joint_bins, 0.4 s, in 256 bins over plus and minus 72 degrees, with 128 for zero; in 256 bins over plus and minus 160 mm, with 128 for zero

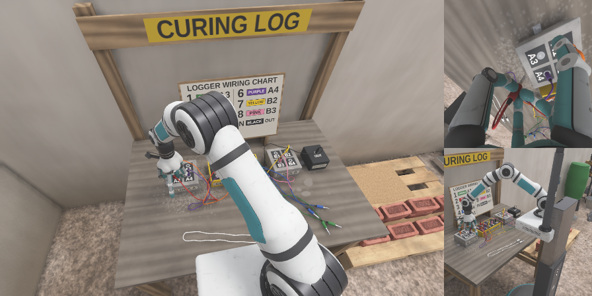R joints -30 50 88 2 47 109, 557 290 169, -9 -3 -100, 17 -99 1, 9, tips 0 -13 132, 89 -29 145, 6 8 130, -8 12 132, -89 -29 146. Torso joints 884. Base. Camera 18 176 976, 63 -12 -76, -18 -98 0

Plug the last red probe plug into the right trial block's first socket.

143 123 137 123 125 103 0 128 128 128 128 128 128 128 128 128 128 128 128 128 128 128 128 128 128 128
